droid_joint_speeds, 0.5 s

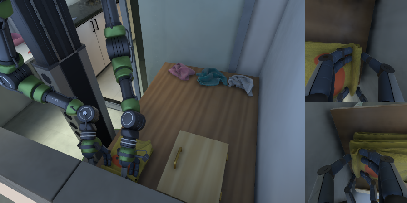R joints -9 -33 105 -59 -64 -58, 322 -294 71, 40 -11 -91, -12 98 -18, 19, tips 0 -19 145, 12 16 146, -12 18 146. L joints -48 23 48 58 -29 103, 450 -279 72, 14 -28 -95, 12 -95 30, 18, tips 0 19 146, 12 -17 147, -12 -16 146. Torso joints 795. Base. Camera 738 -506 813, -39 61 -69, 87 48 -7

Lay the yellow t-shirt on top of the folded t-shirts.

[-0.07, 0.00, 0.00, -0.06, -0.07, 0.05, 0.73, 0.000, -0.002, -0.001, 0.000, 0.016, 0.001, 0.000, 0.002, -0.001, 0.01, -0.03, 0.05, 0.08, 0.00, -0.07, 0.72, 0.000, 0.001, 0.000, 0.000, -0.009, -0.001, 0.000, -0.015, -0.002, 0.000, 0.000, 0.000, 0.000]
